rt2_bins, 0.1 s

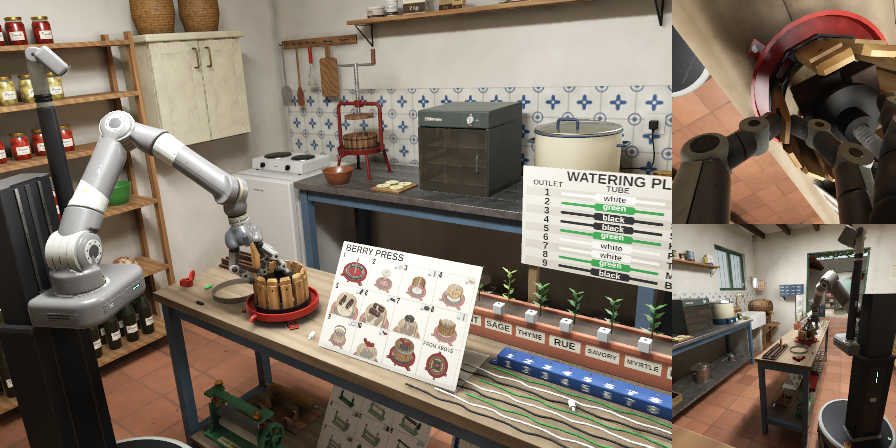R 483 237 139, 11 7 -99, 84 53 13, 2, tips 0 -14 174, 30 99 175, 0 11 176, -30 94 176. Base. Camera 1148 -1281 799, -24 92 -30, 97 23 -8

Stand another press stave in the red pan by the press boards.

0 128 128 128 128 128 128 255 128 119 133 128 128 128 128 142 137 128 128 128 128 128 128
